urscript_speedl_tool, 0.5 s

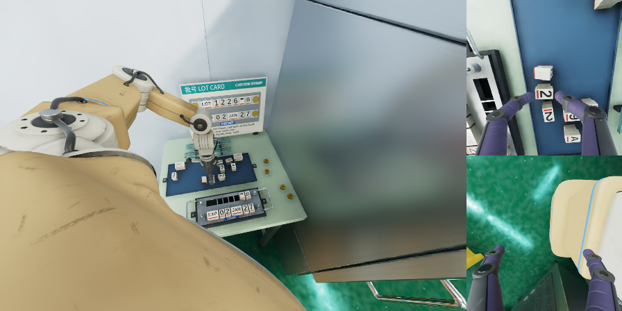R 211 926 -297, 0 100 0, -73 0 68, 126, tips 0 -74 146, 0 74 147. L -101 623 389, 0 100 0, -13 0 99, 35, tips 0 26 146, 0 -26 146. Base. Head 43 50. Camera 1523, 0 77 64, 100 0 0

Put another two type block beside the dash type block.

speedl(in_tool([0.000, 0.000, 0.000, 0.00, 0.00, 0.00]), a=5) # right
rq_move(0) # right
set_thumb([0.000, 0.000, 0.000]) # right
set_index([0.000, 0.000, 0.000]) # right
speedl(in_tool([0.000, -0.001, 0.022, 0.00, 0.00, 0.00]), a=5) # left
rq_move(226) # left
set_thumb([0.000, -0.006, 0.000]) # left
set_index([0.000, 0.013, -0.002]) # left
set_base([0.000, 0.000, 0.000])
set_head([0.00, 0.00])
